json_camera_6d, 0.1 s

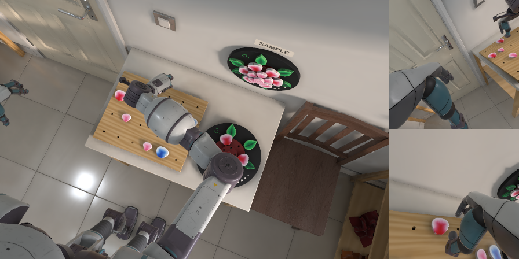R -154 -176 1428, -2 22 97, 73 -66 16, 29, tips 24 24 133, 25 92 136, 9 55 93. L -707 -92 1228, -1 22 97, -36 91 -21, 119, tips 22 14 152, 30 -130 154, 6 -130 154. Base. Camera 1412, 0 -23 -97
{"right": {"position": [-0.154, -0.176, 1.428], "rotation": [-0.681, -0.717, 0.150, 0.732, -0.661, 0.165], "gripper": 0.029, "thumb": [0.024, 0.024, 0.133], "index": [0.025, 0.092, 0.136], "middle": [0.009, 0.055, 0.093]}, "left": {"position": [-0.707, -0.092, 1.228], "rotation": [0.932, 0.355, -0.075, -0.363, 0.908, -0.210], "gripper": 0.119, "thumb": [0.022, 0.014, 0.152], "index": [0.030, -0.130, 0.154], "middle": [0.006, -0.130, 0.154]}, "base": [0.000, 0.000, 0.000]}

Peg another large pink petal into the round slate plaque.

{"right": {"position": [-0.178, -0.192, 1.443], "rotation": [-0.642, -0.748, 0.169, 0.766, -0.626, 0.143], "gripper": 0.029, "thumb": [0.024, 0.024, 0.133], "index": [0.025, 0.092, 0.136], "middle": [0.009, 0.055, 0.093]}, "left": {"position": [-0.706, -0.092, 1.227], "rotation": [0.932, 0.355, -0.076, -0.363, 0.908, -0.207], "gripper": 0.119, "thumb": [0.022, 0.014, 0.152], "index": [0.030, -0.130, 0.154], "middle": [0.006, -0.130, 0.154]}, "base": [0.000, 0.000, 0.000]}
